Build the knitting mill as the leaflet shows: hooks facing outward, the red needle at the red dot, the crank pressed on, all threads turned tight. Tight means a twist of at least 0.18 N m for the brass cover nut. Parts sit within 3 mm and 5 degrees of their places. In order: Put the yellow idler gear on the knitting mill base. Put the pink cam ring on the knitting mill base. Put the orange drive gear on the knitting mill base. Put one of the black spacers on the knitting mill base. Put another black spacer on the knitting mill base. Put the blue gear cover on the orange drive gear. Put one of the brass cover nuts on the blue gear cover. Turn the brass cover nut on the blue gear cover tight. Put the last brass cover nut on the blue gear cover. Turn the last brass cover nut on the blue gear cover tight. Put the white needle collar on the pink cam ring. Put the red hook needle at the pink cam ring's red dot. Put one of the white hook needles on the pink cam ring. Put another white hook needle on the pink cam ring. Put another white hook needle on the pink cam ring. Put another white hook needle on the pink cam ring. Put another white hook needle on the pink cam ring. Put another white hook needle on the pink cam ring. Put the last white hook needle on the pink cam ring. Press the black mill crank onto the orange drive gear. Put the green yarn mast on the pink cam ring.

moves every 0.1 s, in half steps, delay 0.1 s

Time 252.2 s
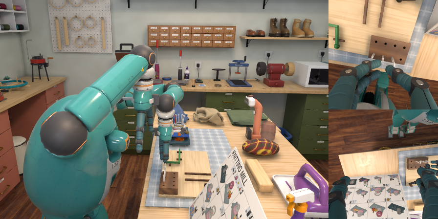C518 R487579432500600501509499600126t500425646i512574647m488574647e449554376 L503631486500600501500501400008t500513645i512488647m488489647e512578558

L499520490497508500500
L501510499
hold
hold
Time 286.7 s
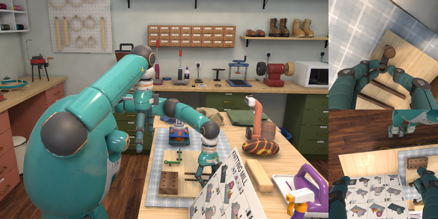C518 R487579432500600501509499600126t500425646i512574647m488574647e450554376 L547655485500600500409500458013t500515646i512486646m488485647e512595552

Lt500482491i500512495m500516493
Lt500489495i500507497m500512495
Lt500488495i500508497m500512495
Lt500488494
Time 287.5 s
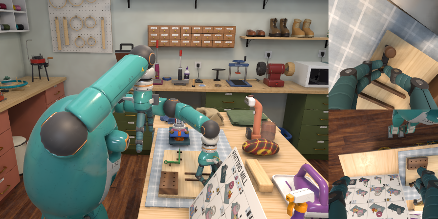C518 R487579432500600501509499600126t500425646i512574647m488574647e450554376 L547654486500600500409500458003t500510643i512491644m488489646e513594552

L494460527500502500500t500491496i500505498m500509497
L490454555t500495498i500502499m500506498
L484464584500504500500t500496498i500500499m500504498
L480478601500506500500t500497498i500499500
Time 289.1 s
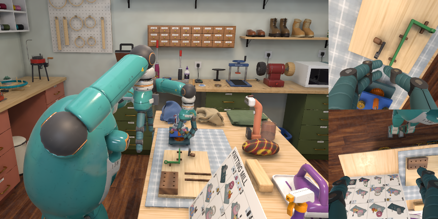C518 R487579432500600501509499600126t500425646i512574647m488574647e449554376 L531635568499600499404498472002t500510643i512490645m488491645e482580625

L483490585m500497502
L492494542500502500500i500499501
hold
hold
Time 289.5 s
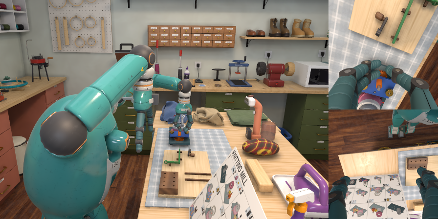C518 R487579432500600501509499600126t500425646i512574647m488574647e449554376 L528633579498600499403498474008t500513645i512488646m488488647e473577630

L500500500
hold
L500500500t500505500i500496500m500496500
L505504490500492500500t500510500i500490500m500490500
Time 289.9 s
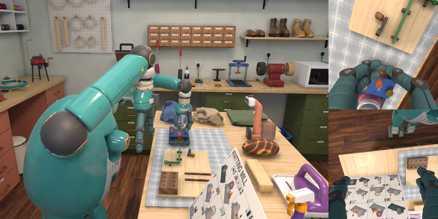C518 R487579432500600501509499600126t500425646i512574647m488574647e449554376 L528633579498600499403498474009t500514645i512487647m488487647e473577630

L510510478500484500500m500491500
L519520461500470500500
L526528445501456499500i500497500
L532534431501444499500
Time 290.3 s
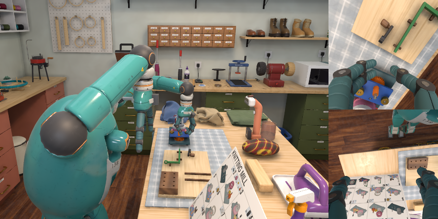C518 R487579432500600501509499600126t500425646i512574647m488574647e449554376 L532637571499600499412499453027t500523645i512478647m488479647e481580626

L535538423501438499500
L534536427501442499500
L529532436501450499500
L521522454499464499500
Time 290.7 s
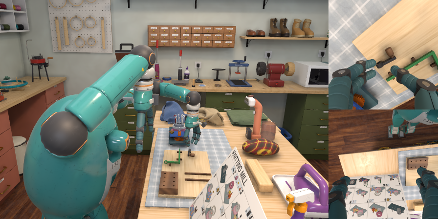C518 R487579432500600501509499600126t500425646i512574647m488574647e450554376 L539645556500600500439500421028t500523645i512478647m488478647e493587614

L513514472499478499500
L506506489499488499500
L501502499500496500500
hold
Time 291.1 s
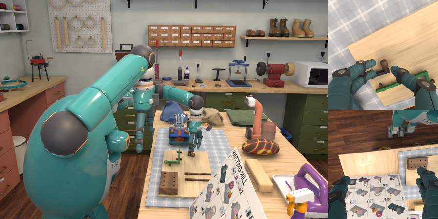C518 R487579432500600501509499600126t500425646i512574647m488574647e449554376 L541647552500600500448500414028t500523645i512478647m488478647e496588612

hold
L500506497500498500500
L500516497500496500500
L500526497500496500500
L500532497
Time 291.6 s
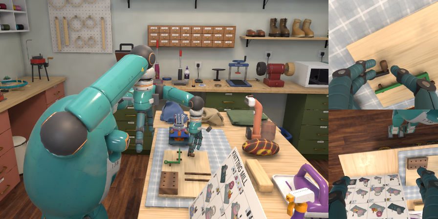C518 R487579432500600501509499600126t500425646i512574647m488574647e449554376 L541650552500600500450500414028t500523645i512478647m488478647e496590611

L500528500
L500520500
L500510500
L500504500
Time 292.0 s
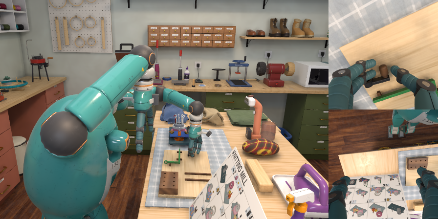C518 R487579432500600501509499600126t500425646i512574647m488574647e449554376 L541655551500600500450500413028t500523645i512478647m488478647e496592611

hold
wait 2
L500502500
L500504500
L500506500
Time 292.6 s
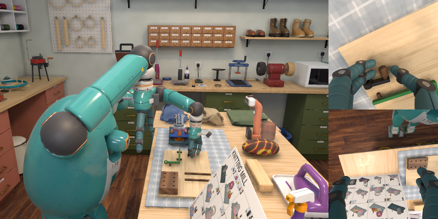C518 R487579432500600501509499600126t500425646i512574647m488574647e449554376 L541656551500600500450500413028t500523645i512478647m488478647e496592611

L500506500
L500506500
L500506500
L500500500
hold
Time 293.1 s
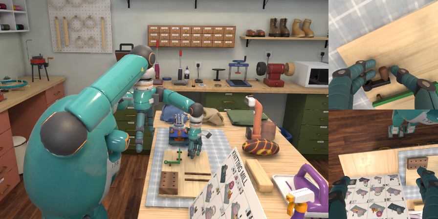C518 R487579432500600501509499600126t500425646i512574647m488574647e449554376 L541656552500600500450500413028t500523645i512478646m488478647e496593611

Lm500499500
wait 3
Lt500499500i500501500m500501500
Lt500495500i500505500m500505500
hold
Lt500495500i500505500m500505500
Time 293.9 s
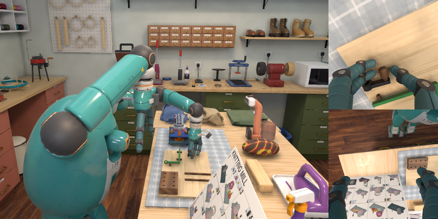C518 R487579432500600501509499600126t500425646i512574647m488574647e449554376 L541656552500600500450500413023t500521645i512480647m488480647e496593611

Lt500495500i500505500m500505500
Lt500495500i500505500m500505500
Lt500495500i500505500m500505500
Lt500498500i500505500m500502500
